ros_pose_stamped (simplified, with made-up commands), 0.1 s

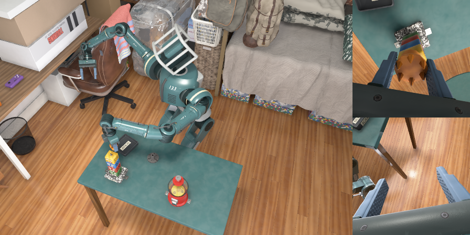R 419 -517 221, 37 59 -72, 84 -54 -1, 78. L 570 125 258, -1 0 -100, 10 100 0, 45. Base. Camera 852 1058 1553, -40 -52 -76, -80 60 0
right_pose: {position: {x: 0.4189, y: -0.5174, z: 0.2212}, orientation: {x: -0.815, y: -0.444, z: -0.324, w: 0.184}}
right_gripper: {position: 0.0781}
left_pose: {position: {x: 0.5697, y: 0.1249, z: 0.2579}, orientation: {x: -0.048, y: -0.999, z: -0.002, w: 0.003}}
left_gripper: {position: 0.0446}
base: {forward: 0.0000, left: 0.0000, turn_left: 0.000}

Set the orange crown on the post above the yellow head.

left_pose: {position: {x: 0.6096, y: 0.1302, z: 0.2583}, orientation: {x: 0.013, y: -1.000, z: -0.007, w: -0.004}}
left_gripper: {position: 0.0335}
base: {forward: -0.0001, left: 0.0000, turn_left: 0.000}
